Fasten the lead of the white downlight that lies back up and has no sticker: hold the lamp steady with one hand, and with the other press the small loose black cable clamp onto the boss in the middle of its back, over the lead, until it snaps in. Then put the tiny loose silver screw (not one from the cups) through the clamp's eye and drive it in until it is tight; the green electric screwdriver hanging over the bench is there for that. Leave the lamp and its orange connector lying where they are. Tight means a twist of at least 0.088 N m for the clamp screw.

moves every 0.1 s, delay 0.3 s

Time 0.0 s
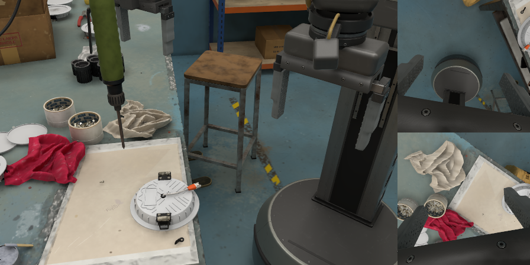C534 R473577438500600500579500439110e475493497 L541574356500600500421500561110e601494375

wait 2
R499499502
R497497504499501500500
R495496507
R493494509498502499500e500494514
R491493512497503499500e500492519
R490492515497503499500e500494523
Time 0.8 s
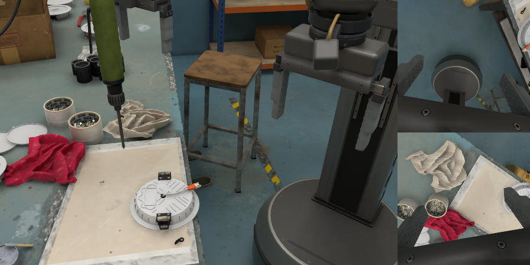C534 R473577439500600499579499438110e475493498 L541574356500600500421500561110e601495375

R490491518496503498500e500495527
R489490519495504497500e500495530
R489490521494504497500e501495534
R491492523494504496500e501498537
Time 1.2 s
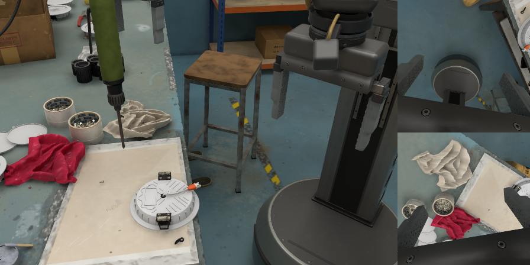C534 R468573445502600494576495435110e475490509 L541574356500600500421500561110e601495375

R493493524493504495500e502501540
R495494524491503494500e503504543
R498495524490503494500e504508544
R501497523489503493500e505512545
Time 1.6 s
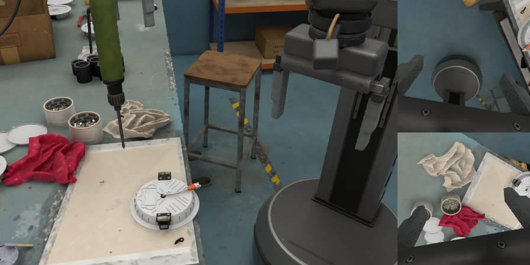C534 R464570454507599486572485432110e475489521 L541574356500600500421500561110e601495375

R505499520488502491500e506516544
R508502517487501490500e505523542
R510504513486501490500e505529541
R512507510486501490500e506532538
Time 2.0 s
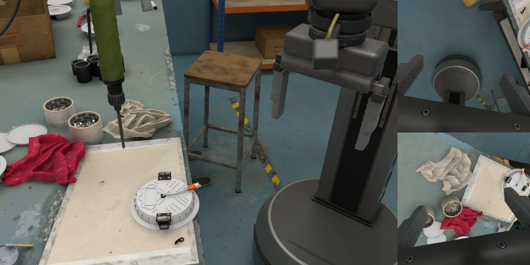C534 R464568465517593467566464433110e478494545 L541574356500600500421500561110e601495375

R513510507487502491500e506536534
R512513503488502491500e504540528
R510517499489503491500e502544520
R509522496492504492500e501543514
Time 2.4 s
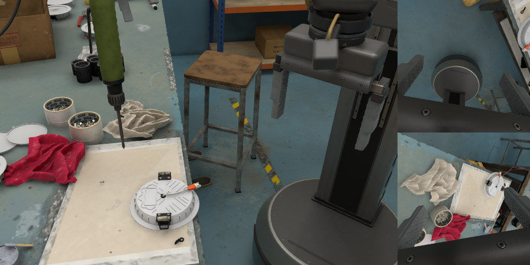C534 R468570469528582451559445441110e479504558 L541574356500600500421500561110e601495375

R509526493494505492500e502543507
R511528488496504492500e498546500
R513528482497503493500e495545492
R517528476498501493500e493541484
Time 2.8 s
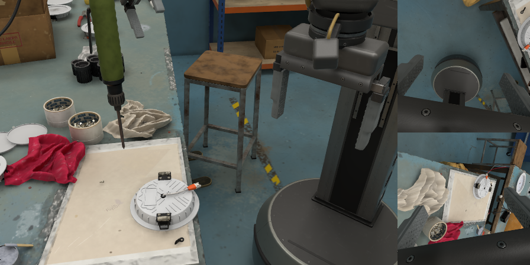C534 R473580468535569437546428448110e481527568 L541574356500600500421500561110e601495375

R521526470499499494500e492539477
R526524465499497495500e491536471
R529520462500495497500e490531465
R532516461500493498500e489525460
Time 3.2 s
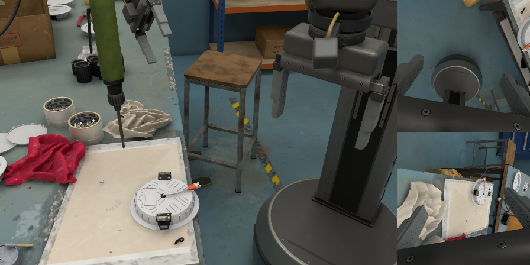C534 R479591460540563434538422449110e479541564 L541574356500600500421500561110e601495375

R534513460501491500500e488519455
R535510460502490502500e488512451
R536507462502489504500e489506449
R534504465503489505500e491499449
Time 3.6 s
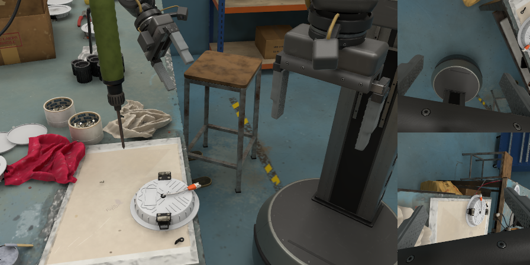C534 R494600441550561439540421453110e474557544 L541574356500600500421500561110e601495375

R533503467503488507500e492493447
R529502471503488510500e493485448
R526501475503489512500e495480450
R522500479503489513500e498477451
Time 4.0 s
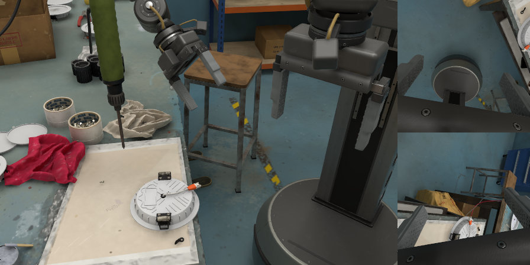C534 R509602425555567450553426458110e469557521 L541574356500600500421500561110e601494375

R517500482504489514500e501474453
R511499484504490516500e503469455
R506498486503491517500e504465461
R501498489503492517500e506464464
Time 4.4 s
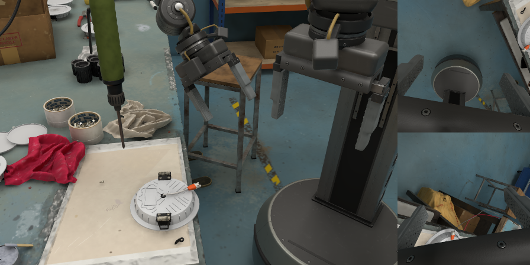C534 R518603415548580463573440466110e468548500 L541574356500600500421500561110e601494375

R496497491503494516500e508466469
R492494492502494517500e510467472
R490494493502495517500e510467475
R488494494502496516500e511466479
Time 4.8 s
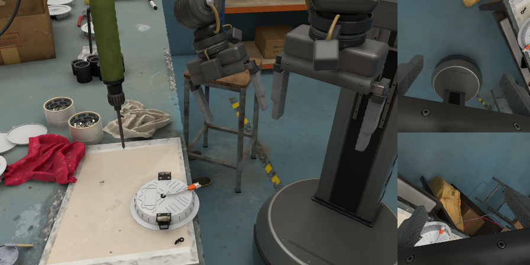C534 R519602410530591472589462473110e471533484 L541574356500600500421500561110e601495376

R486492494501496515500e511468483
R485491496501497514500e511471486
R485489496501498513500e511473487
R486491497501498512500e511479488
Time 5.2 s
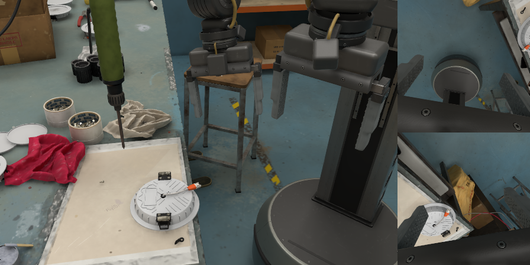C534 R514600407510596475597485479110e476519475 L541574356500600500421500561110e601495375

R487491497501498510500e510481491
R488492498501499508500e509483493
R491493499500499507500e507486495
R493494499500500506500e505490496
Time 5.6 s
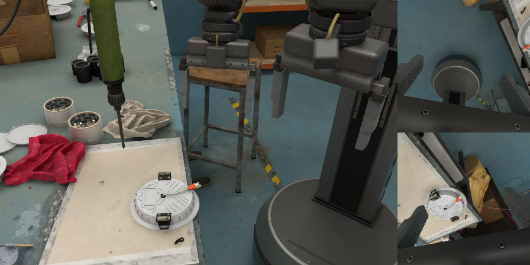C534 R507595406493597477598503482110e480509470 L541574356500600500421500561110e601495375

R496496499e504494497
R498499500500500501500
hold
hold
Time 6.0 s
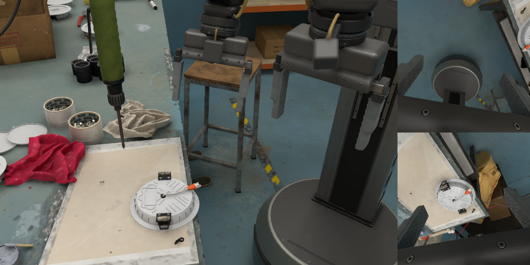C534 R504593405486596477598510483110e482505468 L541574356500600500421500561110e601495375

hold
R498504490500502498500 L498505501500508504500
R496510478499504497460 L494511502500518508497
R494516466498507495460 L491517502499527512500
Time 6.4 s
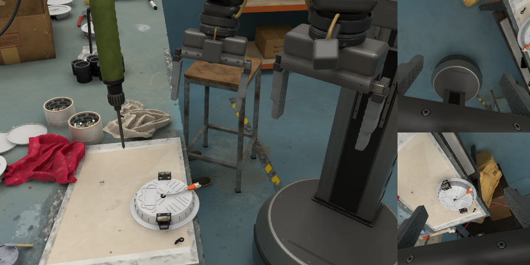C534 R504593405485596477598511483110e483504468 L541574356500600500421500561110e601495375

R492521457498509494460 L487522503498534516460
R489523453498510495460 L485526505496537520460e531513471
R489524452497512497460 L485527506493536523460
R489524454497514500460 L485527508492532524460
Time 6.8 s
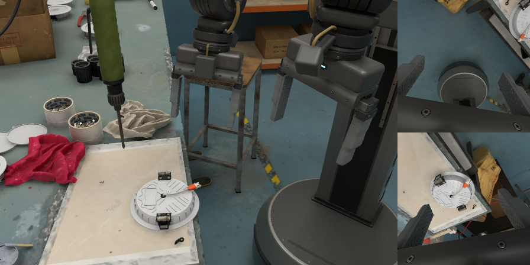C534 R502598395489597476597505475087e484509464 L538579357487599500443492582100e607496369

R489525454497516502463e533525463 L485527508492527524460
R488525456496520504500e538526463 L485527507492520524460
R488525459495523505500e544530463 L486528507493515524472
R489526467494523504500e543532469 L486529509496510524500
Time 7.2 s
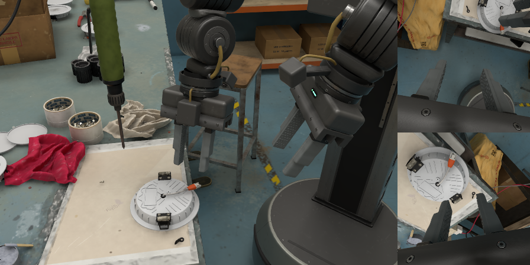C534 R497608375488596475590500457030e493520450 L531591360457590505494491599042e619504357

R493525476495519503500e541533476 L487529509499506524500
R496521487496511502500 L487529509501502524500
R499517496 L488530509504500523500
R498509499499501501500 L487529508505499519500
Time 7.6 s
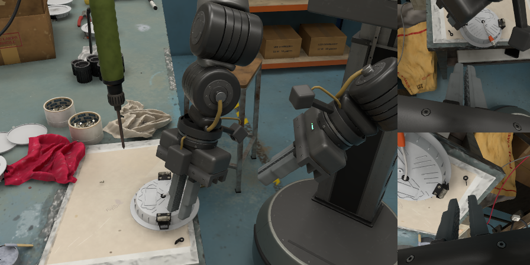C534 R491621358474593475570501429014e515536433 L524604364427567510516502599004e630527348

L488528507504498514500e499548509
L489523505503499508500
L491516503
L495508501
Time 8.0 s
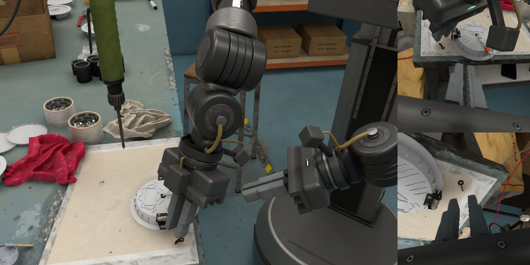C534 R491626357472593475568500426014e518541432 L519615367412547513515501599004e633547348

hold
hold
hold
R500508501500502500497
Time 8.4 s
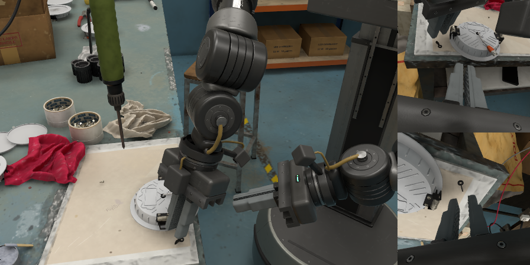C534 R491625356472593475568500426014e518541431 L517621368410542513514500599004e631556351

R500515501500504500500
R501516500500504500500
R500510500
R500505500500500500500
hold
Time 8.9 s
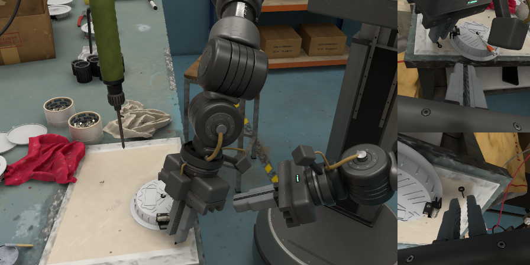C534 R491630357472593476565500424011e521544431 L517621368410542513514500599004e631556351

hold
hold
R500499500500500500496
hold
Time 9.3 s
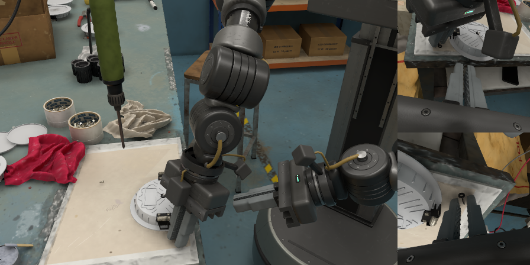C534 R491632357471593476564500424011e524547430 L517621368410542513514500599004e631556351

hold
R500500500500500500497
hold
hold
R501500500500500500504
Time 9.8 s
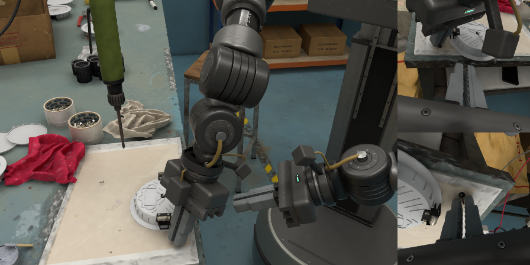C534 R491631357471593476564500424006e524547430 L517621368410542513514500599004e631556351

hold
R500500501
hold
hold
hold
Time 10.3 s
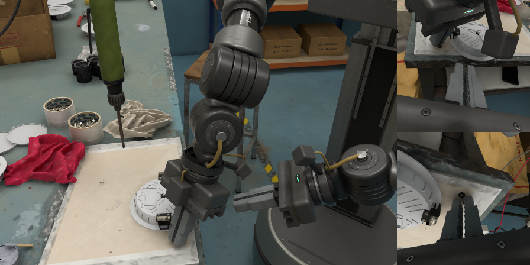C534 R491632357471593476564500424005e524547430 L517621368410542513514500599004e631556351

hold
R500492500
R501482501501499500500 L499500501
R505473505504491502500 L494500501
R510468510508482503500 L488500502
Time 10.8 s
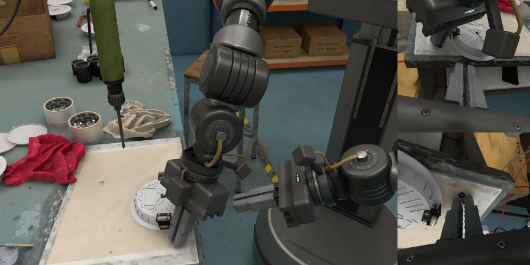C534 R491631357471593476564500424005e523547430 L517621368410542513514500599004e631556351

R511470516511474503500e481462508 L480499503
R510475521512468503500 L475500504
R503484527509463501500 L473500504499499500500
R494493530504462497500 L473500504
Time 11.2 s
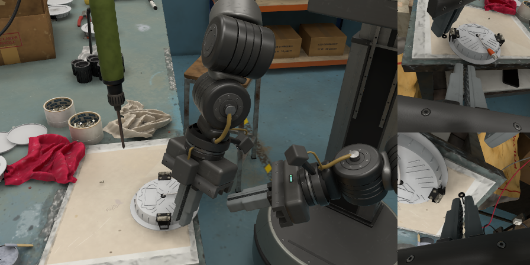C534 R494619359473594478577508437005e517537432 L513621369410542513514500599004e628556352

R484504532497467493500 L471500504e474502516
R478513530492476490500 L473501504
R481518523491485491500 L479502504
R487518514493492493500 L487504502
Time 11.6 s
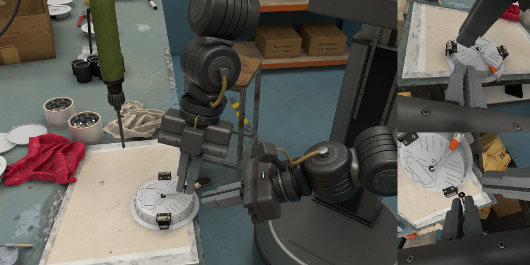C534 R493614372487595473599511490005e496523447 L500621370410542512514500599004e616559360

R494514506496497496500 L493505500
R498509501 L496506499
R500505500 L497505500
L498503501
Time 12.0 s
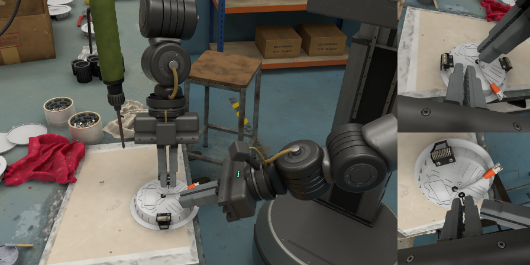C534 R487621379502593463600500505005e483529461 L493623372410543512514501599004e610561365

L499502501
hold
hold
hold
